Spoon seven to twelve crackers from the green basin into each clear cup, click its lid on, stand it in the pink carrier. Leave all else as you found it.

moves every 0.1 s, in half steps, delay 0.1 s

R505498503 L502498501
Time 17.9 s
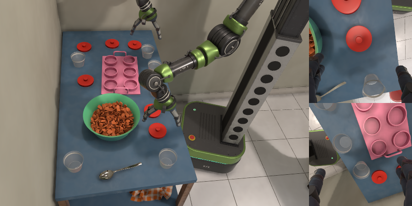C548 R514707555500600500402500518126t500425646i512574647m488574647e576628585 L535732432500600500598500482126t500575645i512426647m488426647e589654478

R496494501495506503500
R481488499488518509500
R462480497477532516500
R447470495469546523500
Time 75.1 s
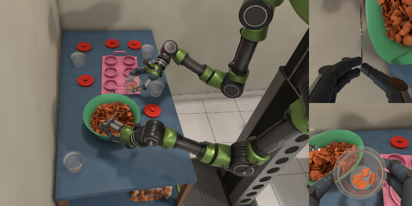C548 R501728482420556477473500596062t500459645i512540646m488538646e619713478 L475727416415517549504596473000t500508644i512495646m488494646e607710377

hold
hold
hold
hold
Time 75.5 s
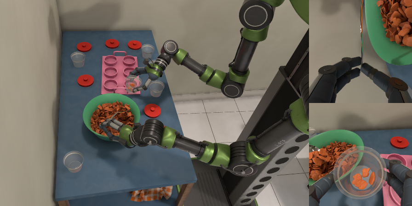C548 R502728482420556477473500596062t500459645i512540646m488538646e619713478 L475726416415518550505596473000t500508644i512495646m488494646e606710377

hold
hold
L494476500499500498500
R501498496 L482454501499500496500
R490500478 L467422500496500493500
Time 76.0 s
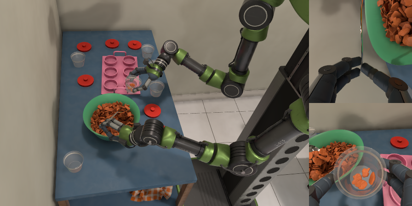C548 R501728482420556477473500596062t500459645i512540646m488538646e619713478 L475726416415519550505596473000t500508644i512495646m488494646e605710377

R476502455 L459406502494500491500
R461502430 L465396515490502492500
R454502417 L478400533487502497500
R456500418 L501422560482504503500
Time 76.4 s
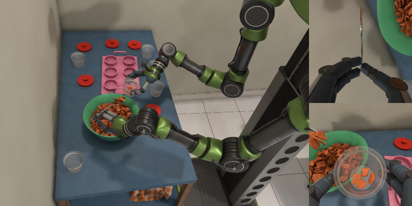C548 R498729476420556478473500596062t500459645i512540646m488538646e618713479 L469712416416524549509595470000t500508644i512495646m488494646e595706379

R464500433 L522444577478506510500
R479500458 L527456582464512520500
R491498480 L525460578452516529500
L520456577441520534500
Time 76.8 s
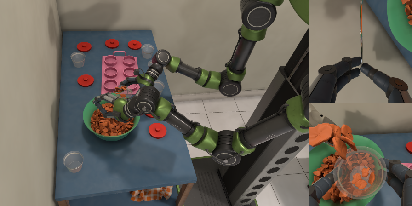C548 R491729464420556478473500596062t500459645i512540646m488538646e615713480 L470701428417527549504590457000t500508644i512495646m488494646e591704384

L521454581435520537500
L527450588430522541500
L532448593429522543500
L540452599429522543500
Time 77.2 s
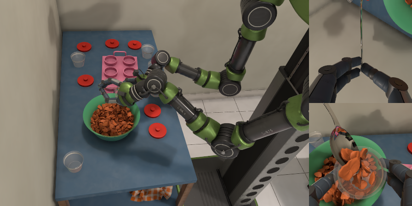C548 R491729463420556477473500596062t500459645i512540646m488538646e615713480 L473694441417528548481567428000t500508644i512495646m488494646e592703392

L545458602429522543500
L548470599432520540500
L548478591437520537500
L542488574450516530500
